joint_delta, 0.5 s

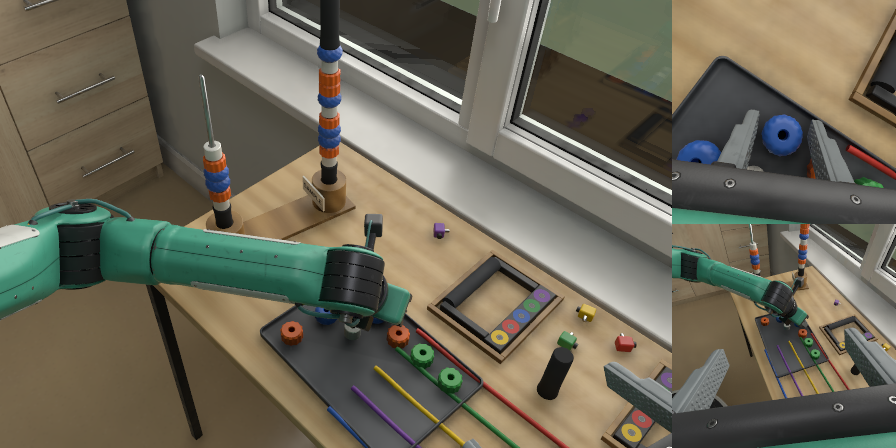R joints 30 58 5 137 -78 73 -13, 434 -221 393, 43 79 -44, 90 -40 16, 110. L joints 56 23 -71 93 -153 88 79, 671 93 25, 51 14 -85, 28 -96 0, 47. Torso joints 460. Base. Camera 160 -249 817, 54 45 -71, 65 -76 1

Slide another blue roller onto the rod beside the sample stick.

L500500500500500501500453
